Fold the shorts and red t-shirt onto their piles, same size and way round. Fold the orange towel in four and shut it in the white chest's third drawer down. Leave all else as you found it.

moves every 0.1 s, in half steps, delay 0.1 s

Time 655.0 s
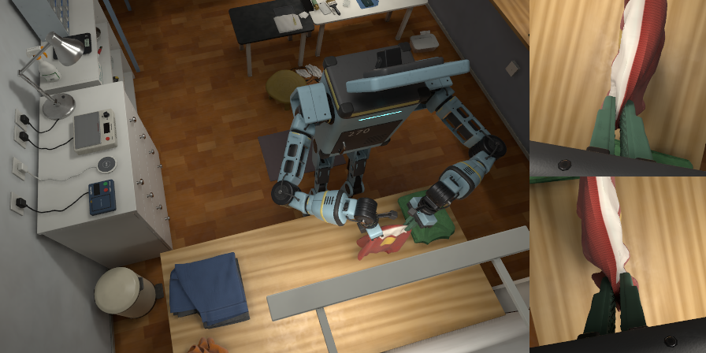C564 R607842351537592490525480405007e522822385 L639842359472592473476520595007e713801423

hold
hold
hold
hold
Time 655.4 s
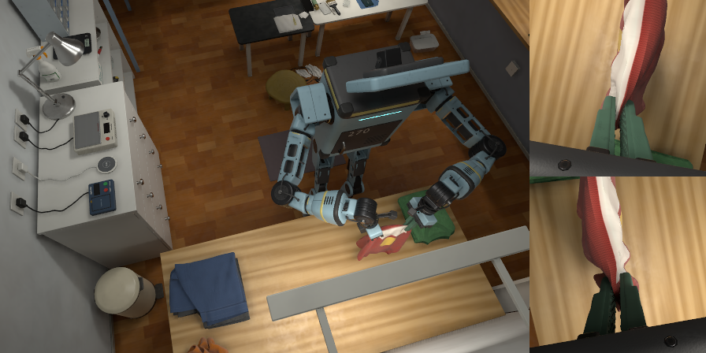C564 R607842351537592490525480405007e522822385 L639842359472592473476520595007e713801423

hold
hold
hold
R513496499 L515498500
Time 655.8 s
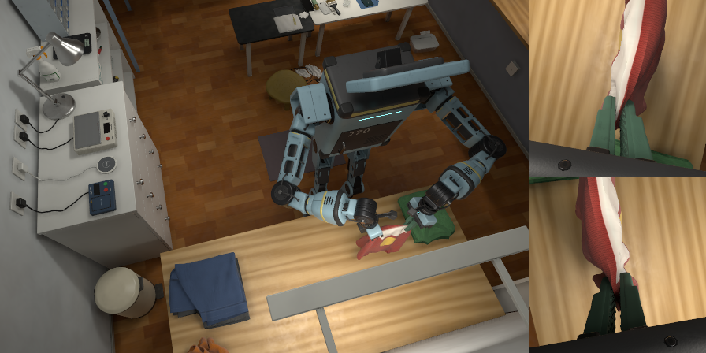C564 R607842351537592490525480405007e522822385 L639842359472592473476520595007e713801423

R528494497498500500500 L530494497498500500500
R540494498496500499500 L542494498
R542494496 L546494499496500499500
R544492497496500499500 L550494498
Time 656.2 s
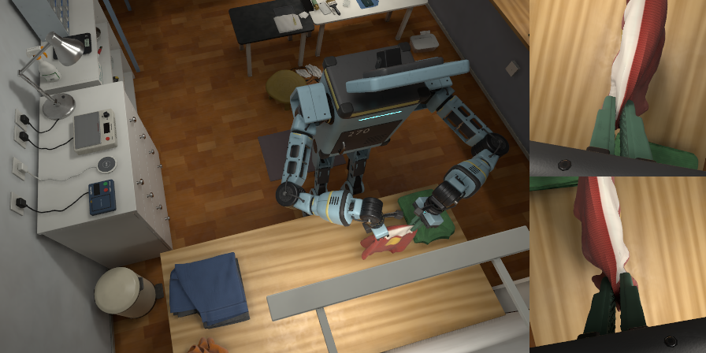C564 R614841351537592489525478406007e527821384 L645841359473592472476521595007e716801425

R548490498496500499500 L552492497497500497500
R552492499496502499500 L556494498
R554494497496502501500 L558494500496500499500
R558494498494500500500 L562494499496500499500
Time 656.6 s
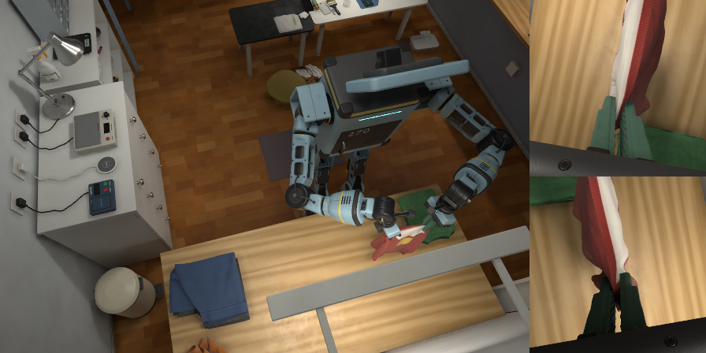C564 R624839350538592486524476406007e536820382 L657839358474592470476524594007e722800430

R560494501494500499500 L564494500497500497500
R560494501 L565496502497500497500
R560494501496500499500 L565496504494500499500e532492535
R561496503494500499500 L565496504
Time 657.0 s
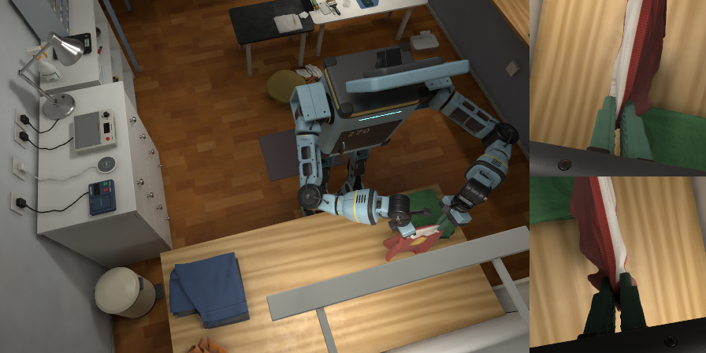C564 R637838350538591484524473407007e547818381 L670838359475591468477527593007e728800437

R563496506494500499500 L567496505497498497500
R563496506494502499500 L564498506497498497500
R561498505 L562498508494500499500
R560498507496500501500 L562500508494500499500
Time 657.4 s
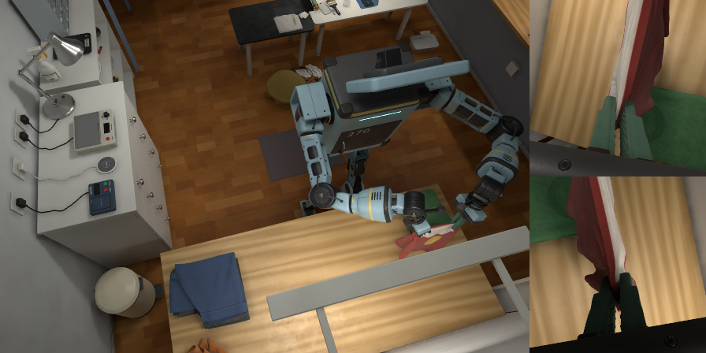C564 R650838351538590480523470408007e559815381 L684838360476591465476530592007e734800444

R560498509494500500500 L562500510497500497500
R557500511494500499500 L559498511497500497500
R553500511494500499500 L557498511
R551500511494500499500 L555502510494500499500
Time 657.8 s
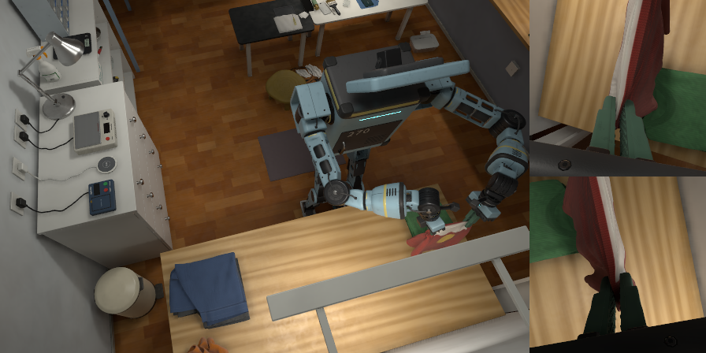C564 R663838353538590477524467409007e570813384 L697837362478590462477533592007e739800452

R549502510494500499500 L551506511494500499500
R546512512494502499500 L548512512494500499500
R545518511494502499500 L545516511494500499500e512498532
R541524510494500499500 L541522510494500499500
